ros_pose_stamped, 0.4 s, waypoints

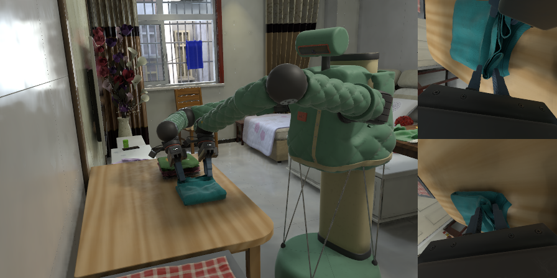R 775 -80 45, 4 58 -81, -24 -78 -57, 24. L 672 -52 45, 26 53 -81, -18 -80 -58, 24. Camera 1297 999 493, -50 -83 -24, -85 53 -5
right_pose: {position: {x: 0.7754, y: -0.0803, z: 0.0448}, orientation: {x: -0.944, y: 0.123, z: 0.020, w: 0.304}}
right_gripper: {position: 0.0243}
left_pose: {position: {x: 0.6717, y: -0.0517, z: 0.0451}, orientation: {x: -0.943, y: 0.125, z: -0.101, w: 0.292}}
left_gripper: {position: 0.0239}

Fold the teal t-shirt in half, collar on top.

right_pose: {position: {x: 0.7714, y: -0.0976, z: 0.0531}, orientation: {x: -0.958, y: 0.127, z: 0.024, w: 0.257}}
right_gripper: {position: 0.0272}
left_pose: {position: {x: 0.6668, y: -0.0696, z: 0.0537}, orientation: {x: -0.957, y: 0.124, z: -0.094, w: 0.244}}
left_gripper: {position: 0.0279}
